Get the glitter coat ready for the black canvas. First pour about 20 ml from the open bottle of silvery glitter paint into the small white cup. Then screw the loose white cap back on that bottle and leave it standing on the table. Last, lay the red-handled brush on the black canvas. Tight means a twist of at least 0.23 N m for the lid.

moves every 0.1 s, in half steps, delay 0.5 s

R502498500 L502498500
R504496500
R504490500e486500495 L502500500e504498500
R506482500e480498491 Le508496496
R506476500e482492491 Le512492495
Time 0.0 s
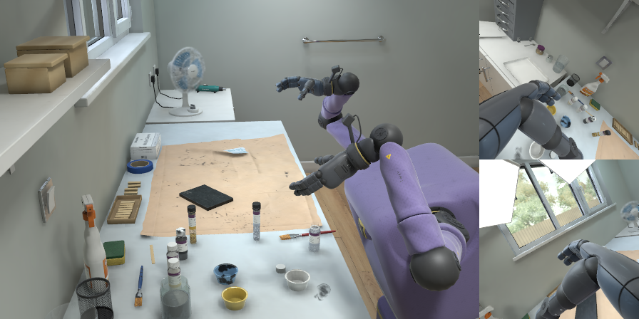C520 R537597666421529445439482577082t517489604i526592607m507592607e584638728 L535616530447544572558457569082t517511604i526408607m507408607e591640466

R506472500500500502500e488488491 Le514490495
R504468500e490484490 L500500500e518488493
R502464500e489478488 Le522484493
R504460500e494474490 Le526480493
R504460500e496474490 Le526480493
R500458500e491474486 Le522480495
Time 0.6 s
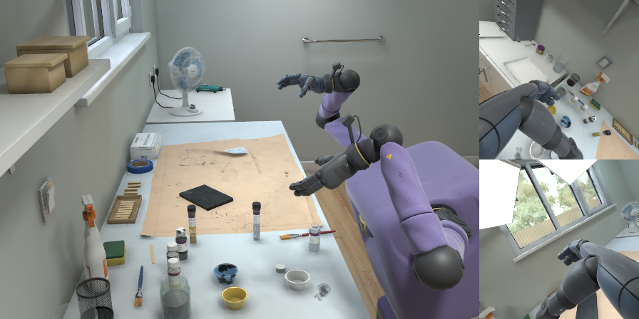C520 R538593666421529445439482577082t517489604i526592607m507592607e581637726 L535617530447544572558456569082t517511604i526408607m507408607e593638465

R500456500e485474483 Le516482495
R502456500e487474483 L502496500e516480495
R502460500e493476486 Le520478497
R502468500e498480490 Le518480495
R500472500e495484488 Le514482497
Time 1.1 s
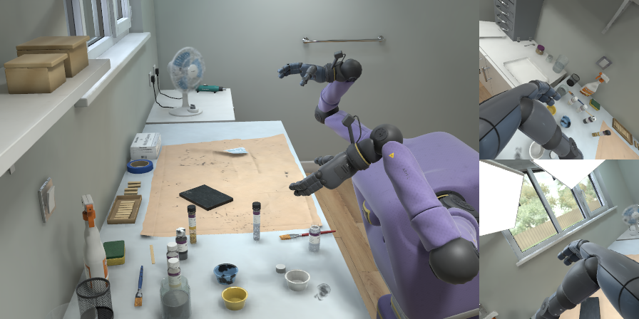C520 R539584666421528445439481577082t517489604i526592607m507592607e579630723 L535617530447544572558456569082t517511604i526408607m507408607e600634463

R500468500e498482490 Le518478497
R502470500e502482492 L504496500e522472497
R502476500e496488490 L504496500e516480499
R498484500e489496486 Le508486500
R496490500e485502485 L500498500
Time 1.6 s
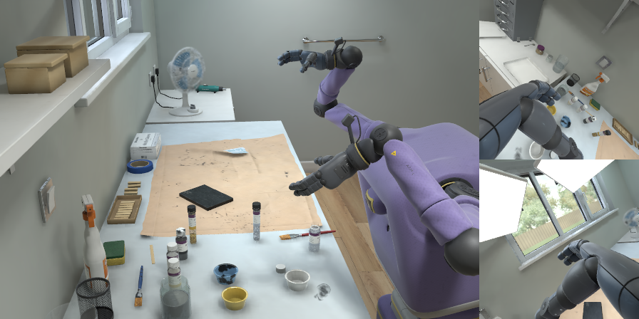C520 R538573666421529445439481577082t517489604i526592607m507592607e577623719 L535617530447544572558456569082t517511604i526408607m507408607e605628462

Re485504485
R504494502500500500500
hold
hold
R504496500
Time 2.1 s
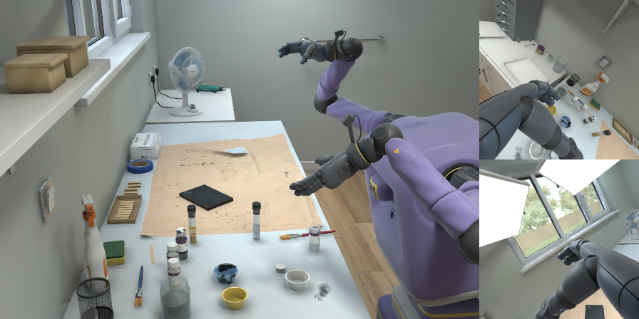C520 R538567666421529445439481577082t517489604i526592607m507592607e576619717 L535617530447544572558456569082t517511604i526408607m507408607e610622461

L502498502t500496501i500505500m500505500
L497514512498508504500t500489501i500512500m500512500
L489534526494520508500t500496501i500502500m500501500
L480556539491530514500t500485502i500511500m500506500
L474576549489538519500t500497501i500502500m500501500
L478590555489542519500t500484501i500512500m500507500
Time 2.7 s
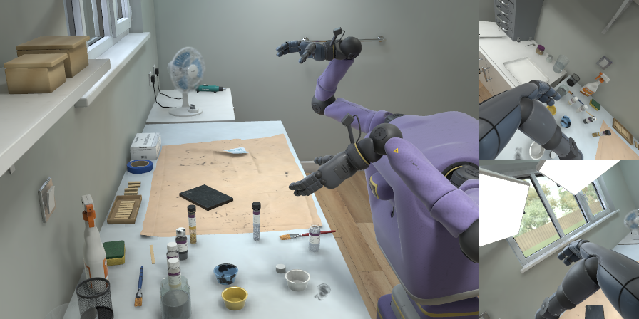C520 R537567666421529445439482577082t517489604i526592607m507592607e575619715 L535616530447544572558456569082t517511604i526408607m507408607e611622461

L485596559489540519500t500503499i500502500m500502500
L497596560489538519500t500495500i500507500m500503500
L507596560489536517500t500506499i500499500m500499500
L519594561489536517500t500497500i500506500m500502500e477538513
L529592563491536516500t500504499i500498500m500498500e477538515
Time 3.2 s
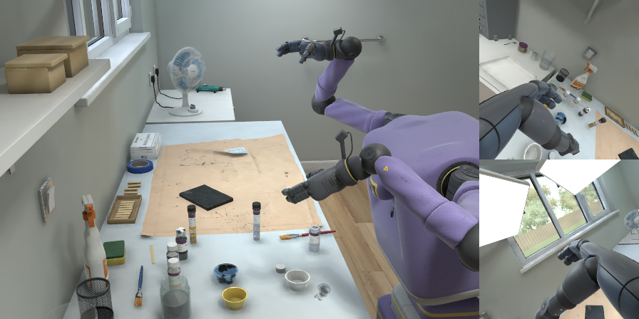C520 R537567666421529445439482577082t517489604i526592607m507592607e575619715 L531629538459544580575467557064t517498607i526418607m507418607e610627461

L539588564491536516500e477542517
L545584564489534517500t500504499e477544519
L549576562489534515500
L549568558491532514500
L540554546493526512500
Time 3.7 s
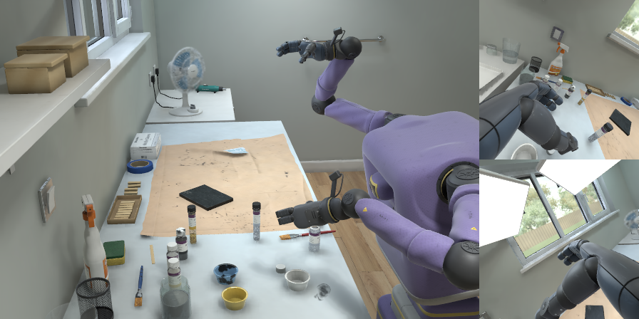C520 R537567666421529445439482577082t517489604i526592607m507592607e574619715 L531656555482548586595485528058t517496607i526422607m507422607e605638463

L529536533494520508500
L517516517
hold
L502498500500500500500
hold
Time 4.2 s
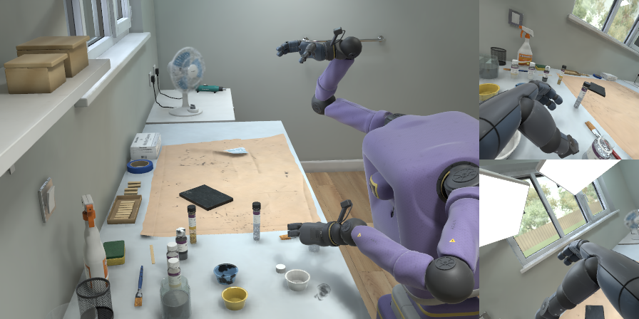C520 R537567666421529445439482577082t517489604i526592607m507592607e575619715 L543679571502555583600501497063t517499606i526421607m507421607e599649468

L502498502t500498500i500502500m500502500
L507508516t500493501i500503500
L514520535t500498500i500502500
L516528551t500493500i500505499m500502499
L516530555t500502500i500500499m500499500
L514526545t500502500m500500499e480540535
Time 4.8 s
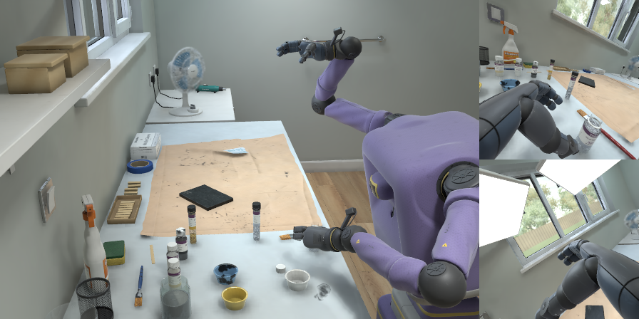C520 R537567666421529445439482577082t517489604i526592607m507592607e575619715 L547684576508557582599505488063t517499606i526421607m507421607e598653470

L509520534i500499500m500499500
L505516528
L503514524
L503508514
hold
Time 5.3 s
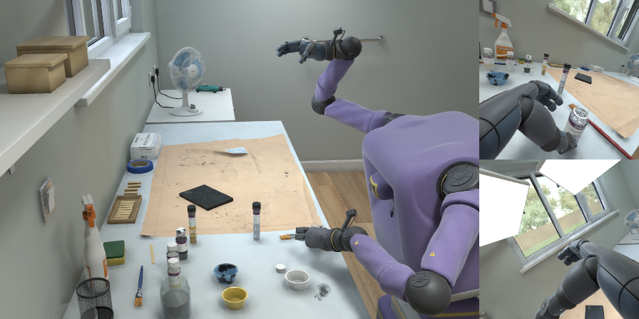C520 R537567666421529445439482577082t517489604i526592607m507592607e575619715 L550691587508557582599504488055t517494606i526423606m507423606e594663477

hold
hold
hold
hold
L504496498
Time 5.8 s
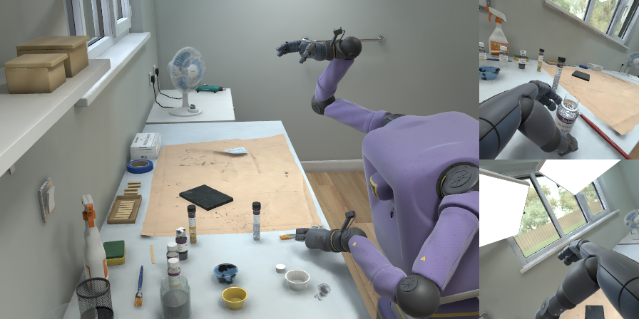C520 R537567666421529445439482577082t517489604i526592607m507592607e574619715 L551695593508557582599504488058t517496606i526423606m507423606e591669483

hold
L502496500
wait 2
L502502506t500496500i500505500m500505500
L504504510
Li500505500m500505500
L502498502t500497500i500505500m500505500
Lt500497500i500505500m500505500
Lt500497500i500505500m500505500
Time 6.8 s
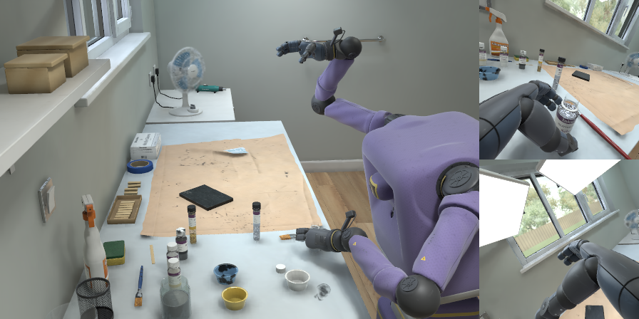C520 R537567666421529445439482577082t517489604i526592607m507592607e574619715 L551695593508557582599504488058t517496606i526423606m507423606e591669482

Lt500496500i500505500m500505500
Li500505500m500505500
Lt500496500i500505500m500505500
Lt500496500i500505500m500505500
Lt500496500i500505500m500505500
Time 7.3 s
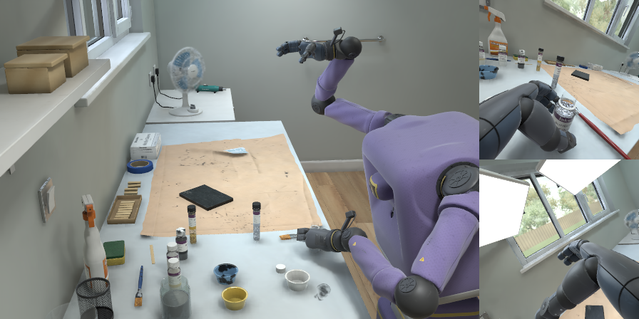C520 R537567666421529445439482577082t517489604i526592607m507592607e574619715 L551695594508557582599505488045t517492606i526430606m507430606e591670484

Lt500495500i500505500m500505500
Lt500499500i500501500m500500499
Lt500493499i500503499m500501500
Lt501486497i500507497m500503498
Lt501483496i500511496m500506498
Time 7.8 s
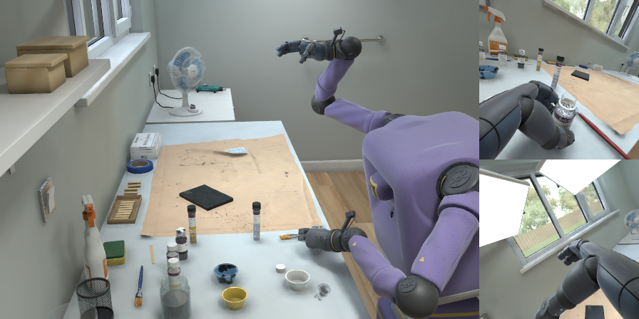C520 R537567666421529445439482577082t517489604i526592607m507592607e574619715 L551695594508557582599505488033t517486606i526438606m507438606e591670484

hold
Lt501484496i500512496m500507498
Lt501484497
hold
hold
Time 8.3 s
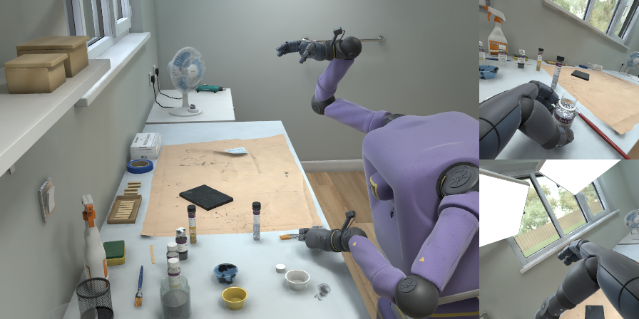C520 R537567666421529445439482577082t517489604i526592607m507592607e574619715 L551695594508557582599504488028t517484606i526440606m507440606e591670484

L502490500
L502478498
L500462496
L498450492496504502500
L485444469486514511500e475414473
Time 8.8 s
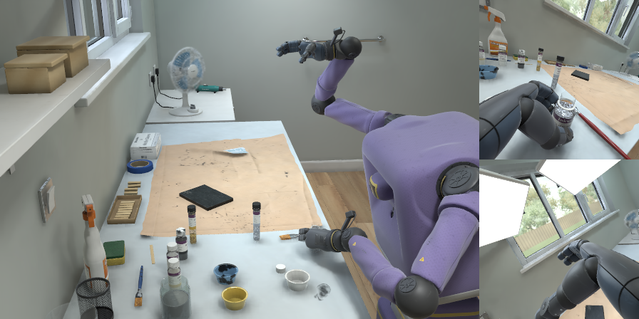C520 R537567666421529445439482577082t517489604i526592607m507592607e574619715 L551695594508557582599505488027t517483605i526440606m507440606e591670484

L472442443475524517500e482386459
L463448430471526519500e500394460
L463458432471528519500e509408466
L465468433473528519500e507410478
L467476435473526519500
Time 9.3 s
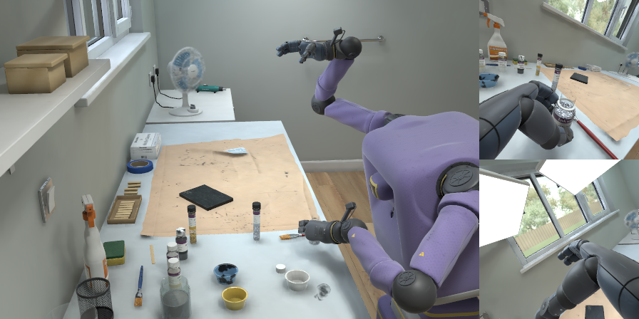C520 R537567666421529445439482577082t517489604i526592607m507592607e574619715 L551687593509559580599506485027t517483606i526440606m507440606e589666482

L467484437473526519500
L469492437473526519500
L469500437473526519500
L467510433471528519500
L463520430467530521500
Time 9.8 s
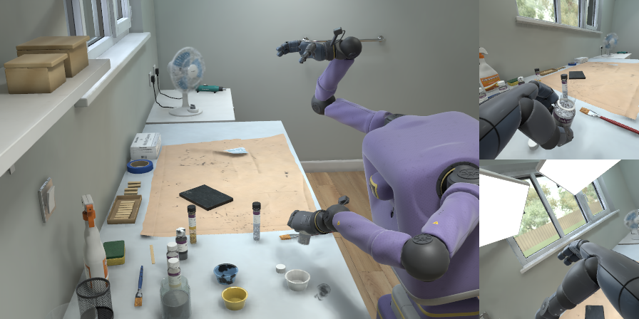C520 R537567666421529445439482577082t517489604i526592607m507592607e574619715 L540677574513580559590516459027t517483606i526441606m507440606e589639473

L463530430467530521500
L467536433471530521500
L476532447477524517500
L482522463483516513500
L491510480490508506500
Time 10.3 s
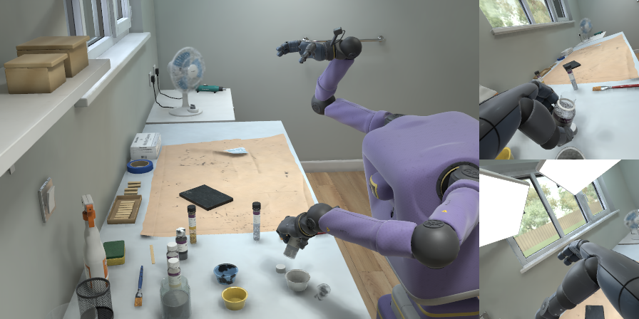C520 R537567666421529445439482577082t517489604i526592607m507592607e574619715 L530678555509594533573516434027t517483606i526441606m507440606e591629470

hold
L502498500
hold
hold
hold
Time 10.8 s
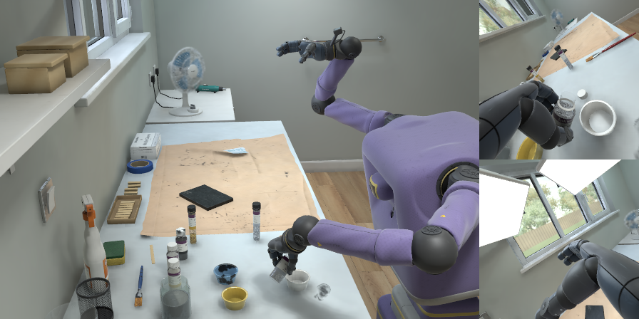C520 R537567666421529445439482577082t517489604i526592607m507592607e574619715 L523686541499599511556510417027t517483606i526441606m507440606e591633470

L502496502
hold
L502496502
hold
hold
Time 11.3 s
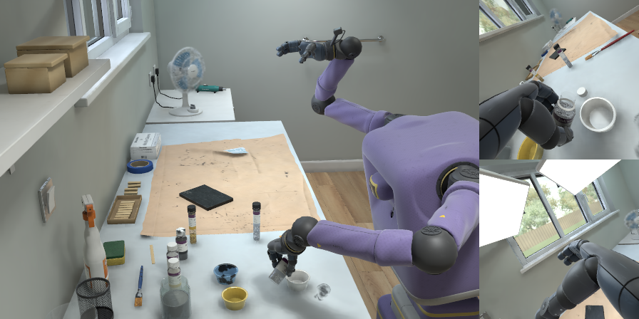C520 R537567666421529445439482577082t517489604i526592607m507592607e574619715 L522687540499599511555509417027t517483606i526441606m507440606e591633471

hold
hold
hold
hold
hold
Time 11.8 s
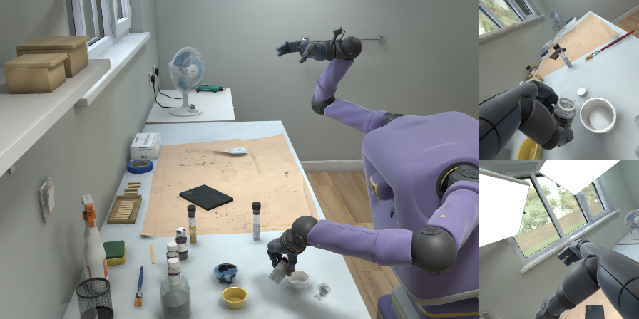C520 R537567666421529445439482577082t517489604i526592607m507592607e574619715 L522687540499599511555509417027t517483606i526441606m507440606e591633471

hold
hold
L500506500494500510500
L498516500487500521500
L498518502483500525500e496490502
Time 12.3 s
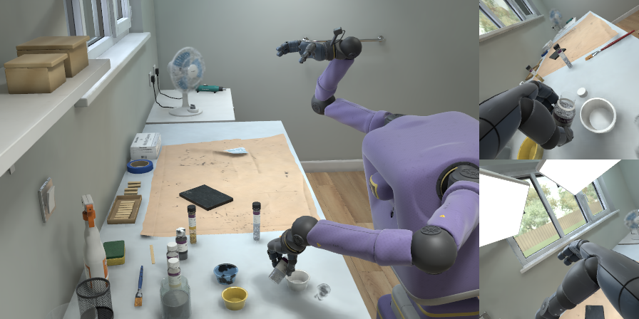C520 R537567666421529445439482577082t517489604i526592607m507592607e574619715 L522687541499599511555509417027t517483606i526441606m507440606e591633471

L498516502483500527500
L502510504483500529500
L506502504481500529500
L506498504481500529500
L506498504481500529500
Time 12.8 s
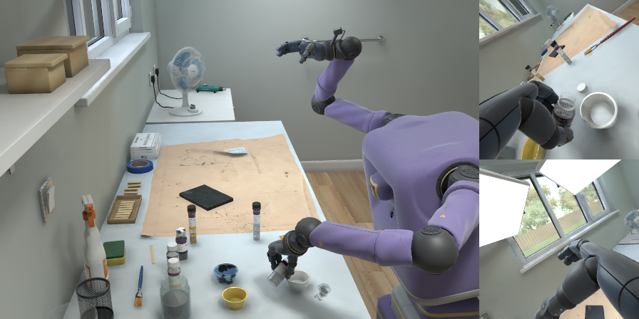C520 R537567666421529445439482577082t517489604i526592607m507592607e574619715 L522689540489599504555509417027t517483606i526441606m507440606e591633470

L506496502483500529500
L506492502483500529500
L506490504481500529500
L508488504481500529500
L506488504485500527500
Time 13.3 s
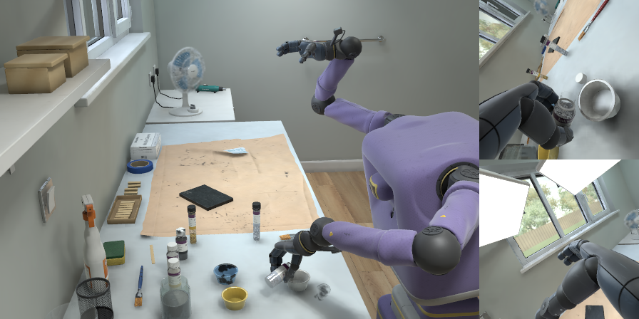C520 R537567666421529445439482577082t517489604i526592607m507592607e574619715 L521691541464593488552509415027t517483606i526441606m507440606e592632470

L506488502487500521500
L504492502493500512500
hold
hold
hold
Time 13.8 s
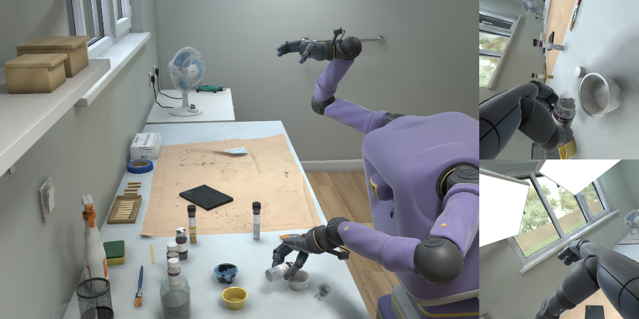C520 R537567666421529445439482577082t517489604i526592607m507592607e574619715 L522689541442577474549509414027t517483606i526441606m507440606e594638469

hold
hold
hold
hold
hold
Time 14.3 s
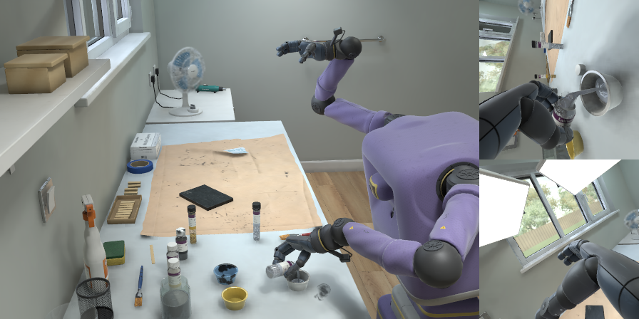C520 R537567666421529445439482577082t517489604i526592607m507592607e574619715 L522688541436571471549508413027t517483606i526441606m507440606e594640469

hold
hold
hold
hold
hold
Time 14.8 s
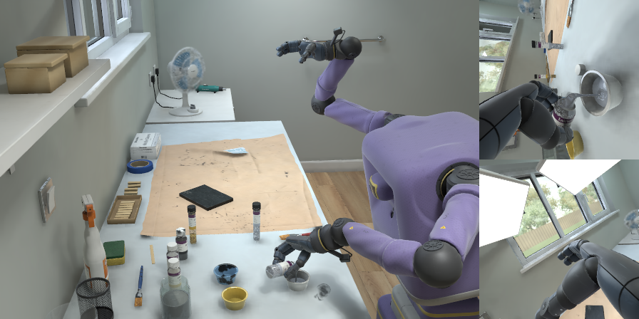C520 R537567666421529445439482577082t517489604i526592607m507592607e574619715 L522688541436571471549508413027t517483606i526441606m507440606e594640469

hold
L500502498506500490500
L498506496511500479500e494480502
L496508494517500471500
L494506494521500467500
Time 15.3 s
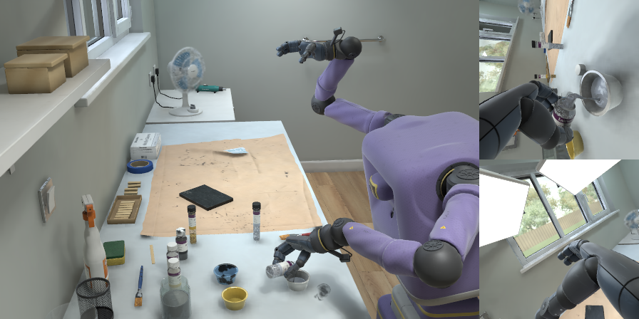C520 R537567666421529445439482577082t517489604i526592607m507592607e574619715 L522688541436571471549508413027t517483606i526441606m507440606e594640469

L494504496522500465500
L496500496522500465500
L498498496522500465500
L498496496522500465500
L498488498522500465500
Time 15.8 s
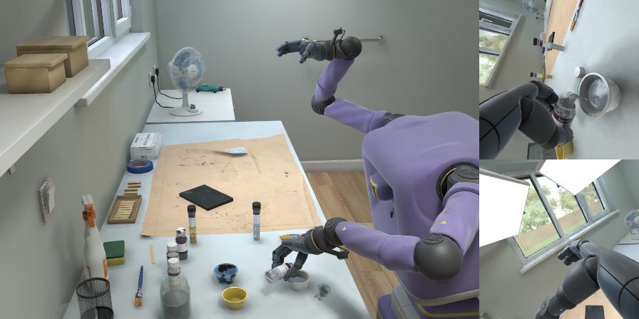C520 R537567666421529445439482577082t517489604i526592607m507592607e574619715 L522691541449583478550508414027t517483606i526441606m507440606e593637469

L500480500523500467500
L502478502519500471500
L504482502515500477500
L504488502507500488500
L502496500502500496500
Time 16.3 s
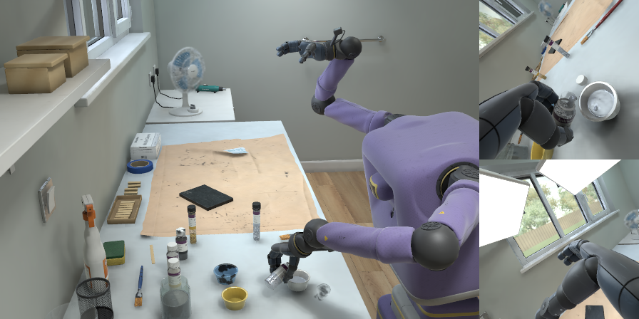C520 R537567666421529445439482577082t517489604i526592607m507592607e574619715 L521691540479598498553509416027t517483606i526441606m507440606e591630470

hold
hold
hold
hold
hold
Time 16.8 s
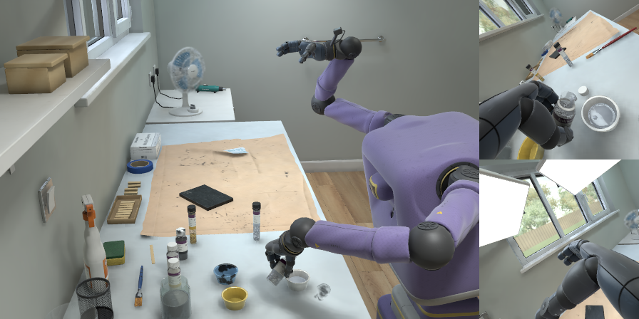C520 R537567666421529445439482577082t517489604i526592607m507592607e574619715 L521688540499599510555509417027t517483606i526441606m507440606e590631471

hold
hold
hold
hold
hold
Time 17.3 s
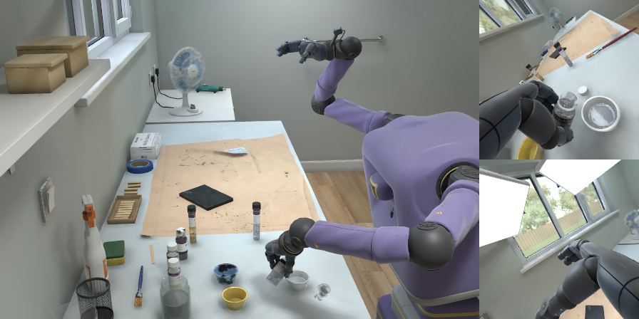C520 R537567666421529445439482577082t517489604i526592607m507592607e574619715 L521688540499599511555509417027t517483606i526441606m507440606e589631472

hold
hold
hold
hold
R501518488500494498500t500509501i500491500m500491500e506514510 L504482502508500492500
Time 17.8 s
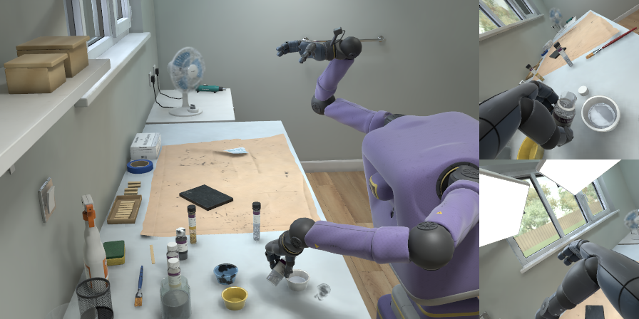C520 R537567666421529445439482577082t517489604i526592607m507592607e574619715 L521688540499599510555509417027t517483606i526441606m507440606e589631472

R497540476500486498500t500511501i500488500m500488500e509532514 L508468510513498481500
R488562462500478498500t500507501i500489500m500489500 L521464531521488477500
R478574455500472496500t500505500i500496500m500496500 L532470553529476475500
R468578449502470494500t500505501i500498500 L541478564533470475500e506498496
R460578450502470496500t500513501i500493500m500497500 L545486572533468475500e502494498
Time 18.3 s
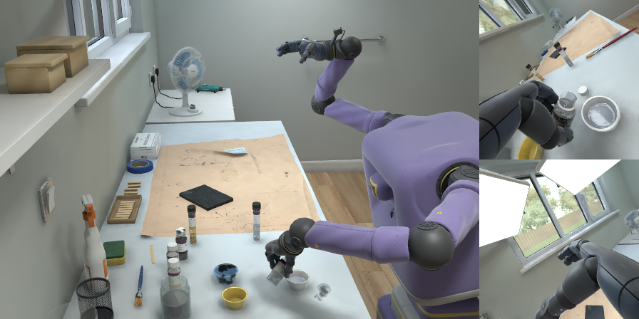C520 R537567665422529445439482577082t517489604i526591607m507591607e574619715 L521688540500599511556509417027t517483606i526441606m507440606e589631472

R456582452500470496500t500504500i500497500m500498500 L547494574533466475500e498494502
R460582456500474496500t500509500i500492500m500496500 L545502572531468477500e490490508
R477562469500482498500t500494499i500501500m500501500 L534504555525476483500e486484511
R489540480500490498500i500502500m500502500 L524506535517484487500e485482513
R493530486500494498500 L519506525512488489500e486486511
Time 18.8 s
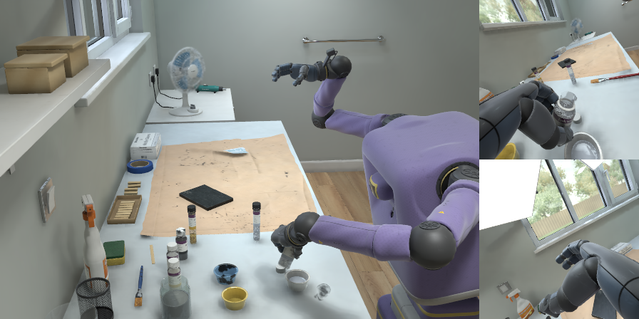C520 R531586653438532429422484561062t517502606i526580607m507580607e576633717 L529680553517592537572514432027t517483606i526441606m507440606e590630471

R493528486500494498500t500497500 L519504527512490491500e492516504
R493530486500492498500 L519506527512488491500e500550498
R493530484500492500500 L519506527512486491500
R493540480500490500500 L523512533514484489500
R493550476502490498500 L526516539517482487500e506586508
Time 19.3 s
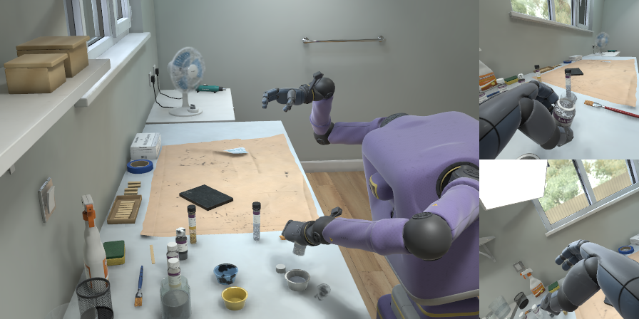C520 R523603644452534419412486546059t517503606i526578607m507578607e578649717 L537681568520577560588513454027t517483606i526441606m507440606e588626473

R493554476502488498500 L526518541519480485500e509584512
R497564470500486498500 L524526537517482487500e509580516
R502584464500484498500 L519542529514486491500e513578517
R508594458500482498500 L513546517508492496500
R514594457500482498500e534546495 L506536506
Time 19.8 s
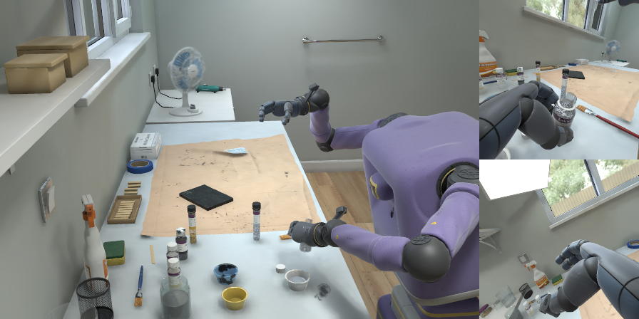C520 R521614640459535416409487539061t517501606i526578607m507578607e580656716 L543684577519568571594510466027t517483606i526441606m507440606e589639472

R522594457500480496500 L502520500
R528592457500480496500 L502508500500500500500
R536588456500480496500
R544584456500480496500
R550580456502480496500
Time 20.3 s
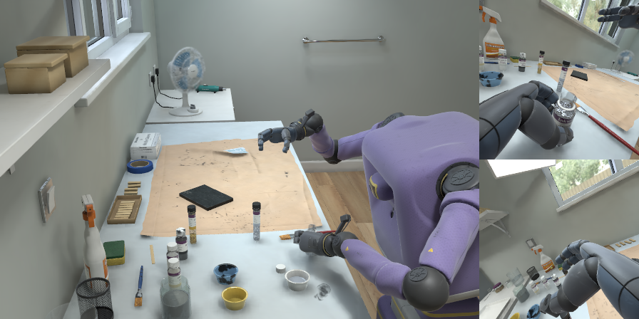C520 R521636630473536411404489525061t517501606i526578607m507578607e586668715 L547693584515558580598505478027t517483606i526441606m507440606e592659476

R554578456502478498500
R552576456500478498500e518516497
R546576456500478496500e508510496
R536564462500480496500e502506494
R527546471500484498500e498504492
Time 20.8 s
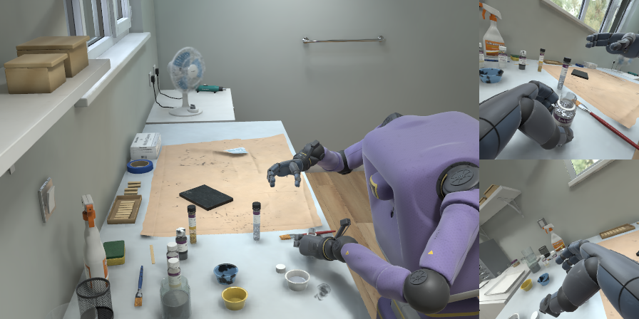C520 R531661618491537407400492506061t517501606i526578607m507578607e596679713 L547695584515557580598505479027t517483606i526441606m507440606e593661476

R517526483502490498500
hold
R502500500
hold
hold
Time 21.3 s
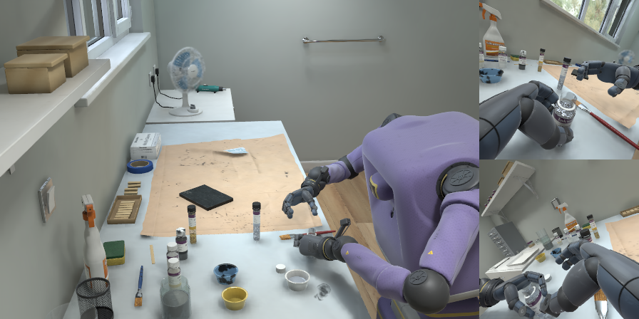C520 R543681606511537408401495486061t517501606i526578607m507578607e601684712 L547695584515557580598505479027t517483606i526441606m507440606e593661476

hold
R502496500
R502494500
hold
hold
